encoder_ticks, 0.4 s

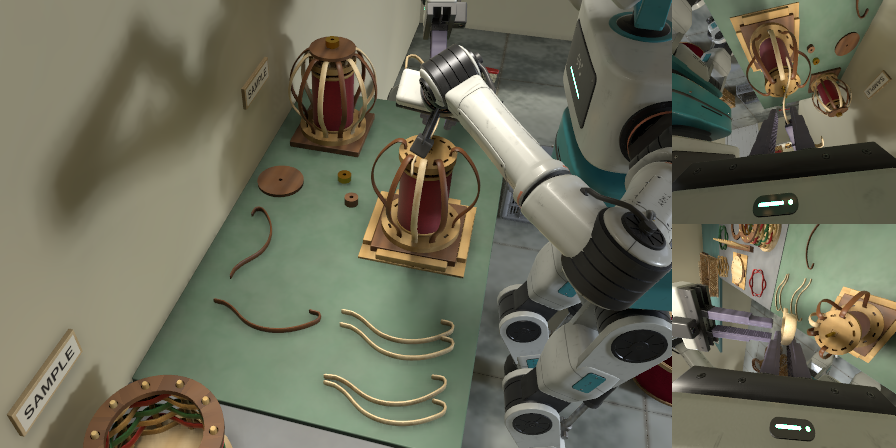R joints 122 39 -101 111 -42 51 59, 373 33 347, -5 70 -71, 2 -71 -70, 11. L joints 118 62 -96 118 -44 63 -47, 370 90 342, 0 -70 -71, 98 -12 12, 24. Torso joints 366. Base. Camera 412 1019 958, 10 -73 -68, -99 -13 -1
3431,2496,903,3313,1574,2628,2724,11,3394,2758,956,3390,1547,2770,1514,24,366,0,0,2048

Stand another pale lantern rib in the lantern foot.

3490,2439,948,3226,1568,2867,2566,0,3350,2774,964,3342,1465,2917,1194,22,366,0,0,2048
